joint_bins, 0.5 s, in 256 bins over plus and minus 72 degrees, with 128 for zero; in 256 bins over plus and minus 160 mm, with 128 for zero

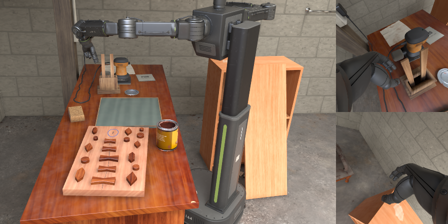R joints 83 116 -82 134 65 -62 51, 344 -470 229, 0 0 -100, 90 -44 0, 50, tips 13 8 105, 20 70 105, 6 71 106, -9 34 55, -18 33 50. L joints 89 41 -101 39 124 -80 -42, 594 349 162, -44 -1 -90, -67 67 32, 25, tips 12 -21 104, 20 -58 105, 5 -58 105, -8 -34 55, -18 -33 50. Torso joints 864. Base. Camera -703 1568 720, 50 -75 -44, -82 -57 4

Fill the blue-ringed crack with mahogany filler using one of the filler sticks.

128 128 127 128 128 128 128 158 128 128 128 128 128 128 128 128 128 128 128 128 128 128 128 128 129 125 131 130 130 129 79 128 128 128 128 128 128 128 128 128 128 128 128 128 128 128 129 128 128 128
